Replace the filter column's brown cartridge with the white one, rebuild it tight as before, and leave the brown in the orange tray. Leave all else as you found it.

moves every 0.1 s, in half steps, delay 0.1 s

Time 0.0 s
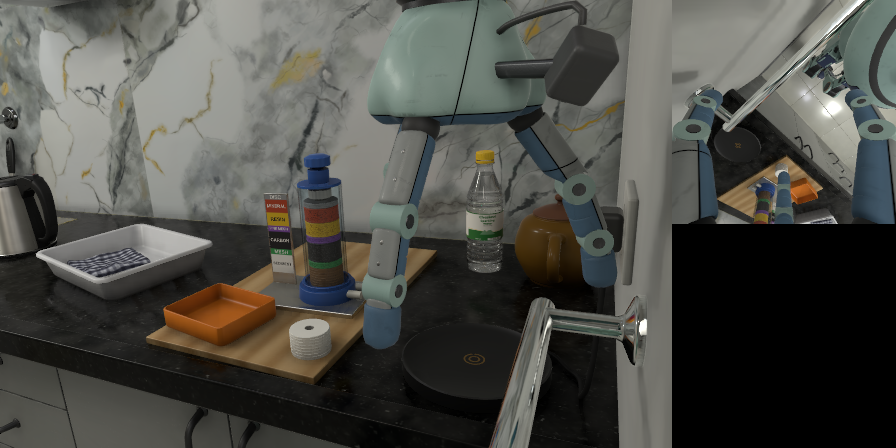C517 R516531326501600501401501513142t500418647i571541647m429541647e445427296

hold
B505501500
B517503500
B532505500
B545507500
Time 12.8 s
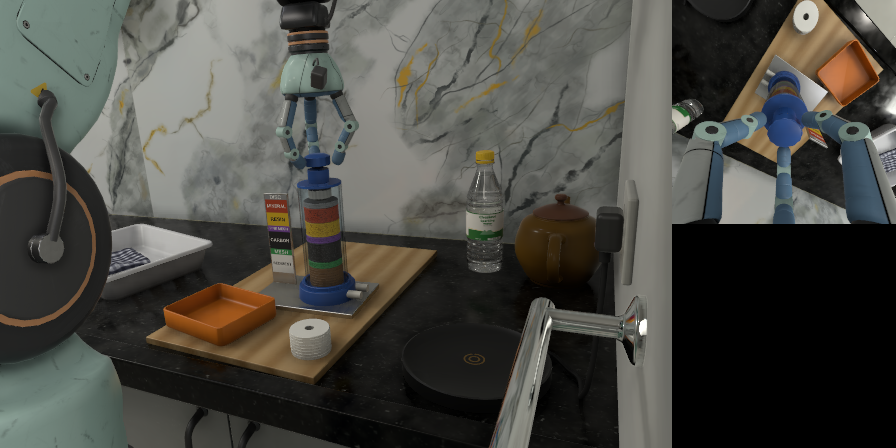C517 R489531451500600500410500544047t500469647i527516647m473516647e462445372

R500500500501608498500
R500500500501610498500
R498500499501608498500
R500500500500608500500
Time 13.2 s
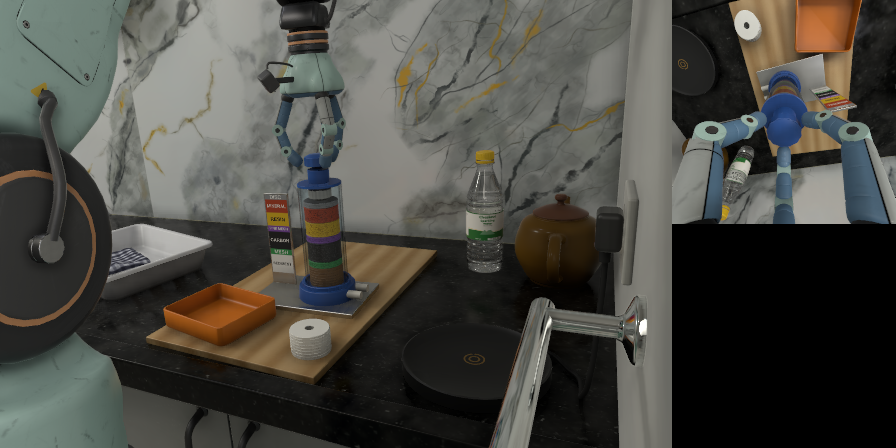C517 R489531451500600500471500596047t500469647i527516647m473516647e462445372

R500500500500610500500
R500500500498610499500
R500500500499610497500
R500500500501610498500
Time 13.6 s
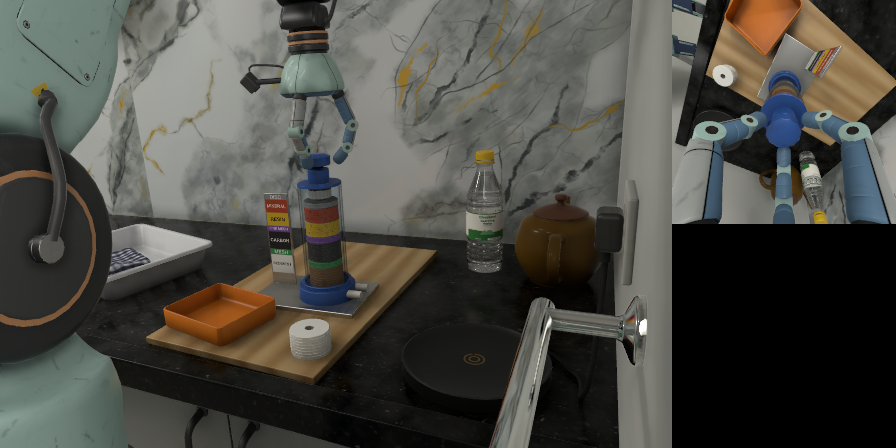C517 R489531451500600500551500586047t500469647i527516647m473516647e462445372

R500500500501608498500
R500500500500608500500
R500500500500608500500
R500500500501608498500
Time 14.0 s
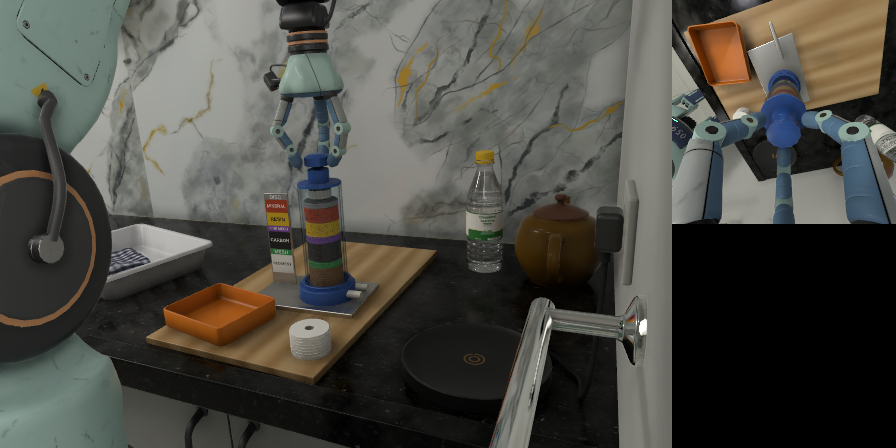C517 R489531451500600500598500520047t500469647i527516647m473516647e462445372

R498500499499608497500
R498500499499610497500
R500500500501608498500
R500500500501608498500
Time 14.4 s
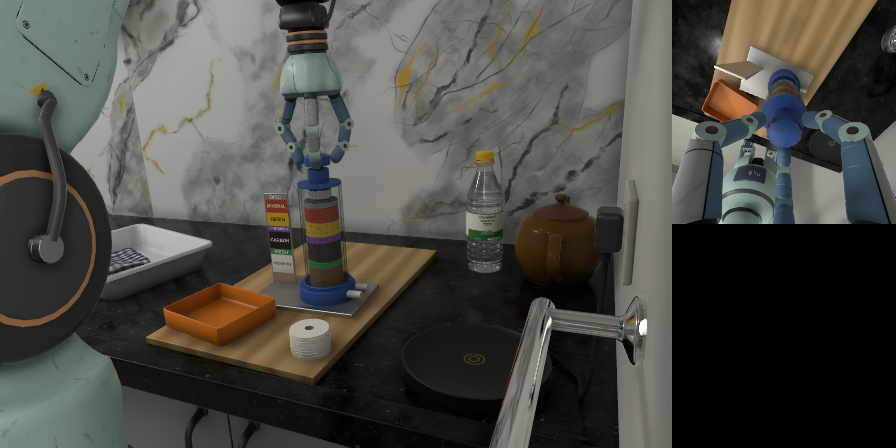C517 R489531451500600500581499441047t500469647i527516647m473516647e462445372

R500500500500608500500
R500500500500610500500
R500500500501600498500
R500500500499564497500
